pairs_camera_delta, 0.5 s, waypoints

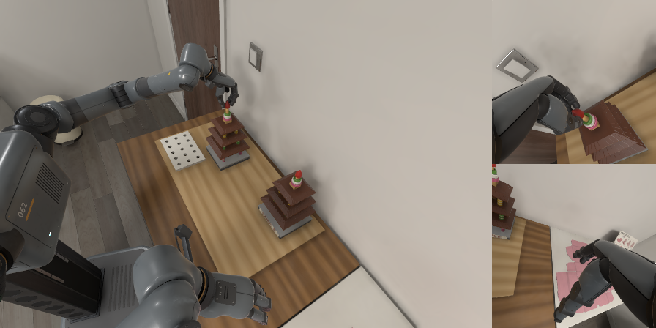R -24 282 505, -5 64 76, 100 8 0, 96, tips 17 -13 122, 29 106 123, 6 107 125, -18 107 121. L -74 -233 920, -4 63 78, -82 42 -39, 12, tips 17 -33 124, 25 -64 124, 6 -60 125, -13 -40 62. Base. Camera 1664, 5 -64 -77

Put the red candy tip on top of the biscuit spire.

R: position x=+0 y=+0 z=+0 | L: position x=-1 y=+8 z=+9 rotation rx=+0.4 ry=-0.2 rz=+0.2 grip=-12 thumb thumb_x=+1 thumb_y=-6 thumb_z=-2 index index_x=+0 index_y=+2 index_z=-1 middle middle_x=+0 middle_y=+2 middle_z=-1 ring ring_x=+0 ring_y=+0 ring_z=+0 | base forward=+0 left=+0 turn_left=+0.0
